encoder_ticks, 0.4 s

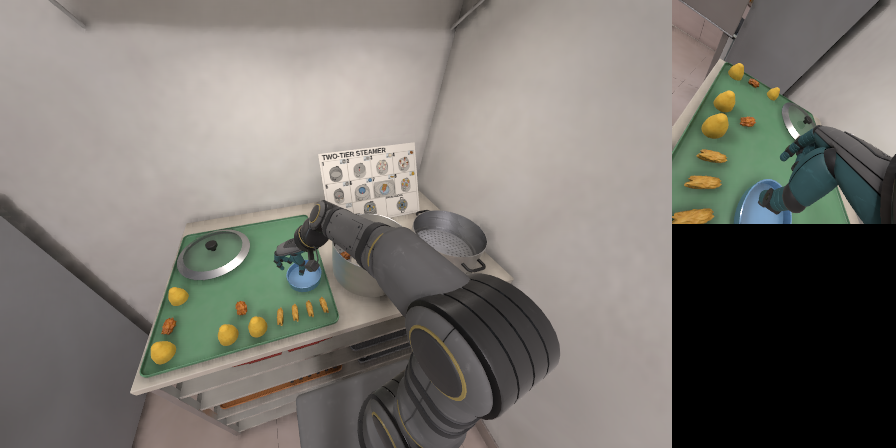R joints -13 -5 -3 118 37 46 -67, 412 147 141, 0 0 -100, 56 83 0, 28, tips 12 11 105, 13 67 106, 5 37 63. Torso joints 436. Base. Camera 21 136 617, 73 -21 -65, -27 -96 0
1896,1988,2009,3395,2464,2570,1284,28,12,11,105,13,67,106,5,37,63,436,0,0,2048

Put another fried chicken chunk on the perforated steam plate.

1851,2104,2044,3303,2517,2637,1117,28,12,11,105,13,67,106,5,37,63,436,0,0,2048
